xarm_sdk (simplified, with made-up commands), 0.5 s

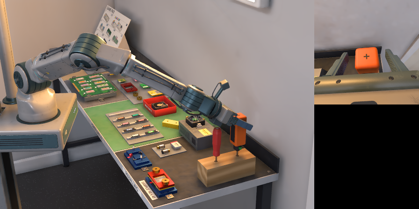R 800 -187 200, 77 33 -55, 40 -92 0, 82. Base. Camera 556 -1690 943, -2 91 -41, 100 1 -3
arm.set_servo_cartesian([800.1, -187.1, 200.3, 179.7, -56.7, 24.0])
arm.set_gripper_position(633)
base.move(0.0, 0.0, 0.0)

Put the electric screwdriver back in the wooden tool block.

arm.set_servo_cartesian([772.7, -199.7, 219.3, 179.9, -56.7, 23.8])
base.move(-0.1, 0.0, 0.0)
